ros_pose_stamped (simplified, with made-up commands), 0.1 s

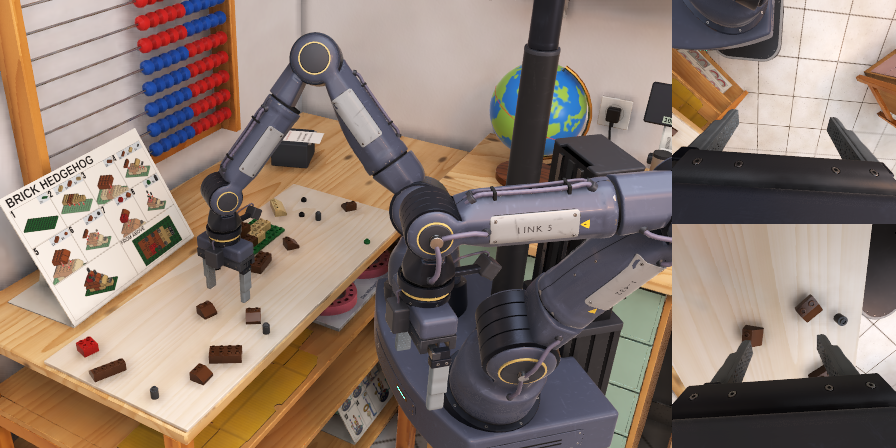R 418 -337 87, 0 0 -100, -68 74 0, 79. L 242 270 337, 0 0 -100, 0 100 0, 110. Base. Camera 564 1016 1021, -23 -83 -50, -97 26 1
right_pose: {position: {x: 0.4182, y: -0.3370, z: 0.0870}, orientation: {x: 0.362, y: -0.932, z: 0.001, w: 0.002}}
right_gripper: {position: 0.0794}
left_pose: {position: {x: 0.2416, y: 0.2703, z: 0.3373}, orientation: {x: 0.000, y: -1.000, z: -0.001, w: 0.001}}
left_gripper: {position: 0.1100}
base: {forward: 0.0000, left: 0.0000, turn_left: 0.000}

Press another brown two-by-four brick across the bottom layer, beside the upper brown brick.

right_pose: {position: {x: 0.4315, y: -0.2769, z: 0.0862}, orientation: {x: 0.500, y: -0.866, z: 0.001, w: -0.002}}
left_pose: {position: {x: 0.2415, y: 0.2703, z: 0.3372}, orientation: {x: 0.000, y: -1.000, z: 0.000, w: 0.001}}
base: {forward: 0.0001, left: 0.0000, turn_left: 0.001}
